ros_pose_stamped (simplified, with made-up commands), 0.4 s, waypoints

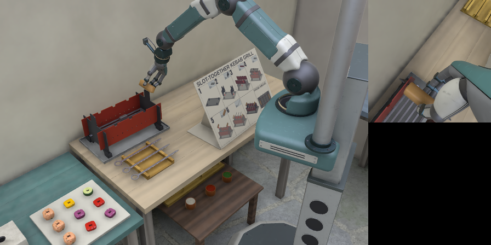R 707 -56 202, 45 53 -72, -13 -76 -64, 19, tips 15 27 124, 21 62 125, 4 62 125. Base. Camera -146 1130 1042, 40 -70 -59, -88 -48 -2
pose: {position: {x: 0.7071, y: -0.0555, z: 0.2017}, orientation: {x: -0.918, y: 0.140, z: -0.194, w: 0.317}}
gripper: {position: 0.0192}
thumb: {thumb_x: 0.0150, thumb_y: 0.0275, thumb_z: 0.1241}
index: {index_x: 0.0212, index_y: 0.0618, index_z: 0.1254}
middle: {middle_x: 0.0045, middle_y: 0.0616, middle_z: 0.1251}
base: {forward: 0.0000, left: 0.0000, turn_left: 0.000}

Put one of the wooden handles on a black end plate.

pose: {position: {x: 0.7067, y: -0.0561, z: 0.1916}, orientation: {x: -0.918, y: 0.140, z: -0.194, w: 0.317}}
gripper: {position: 0.0040}
thumb: {thumb_x: 0.0153, thumb_y: 0.0303, thumb_z: 0.1232}
index: {index_x: 0.0210, index_y: 0.0581, index_z: 0.1244}
middle: {middle_x: 0.0037, middle_y: 0.0617, middle_z: 0.1251}
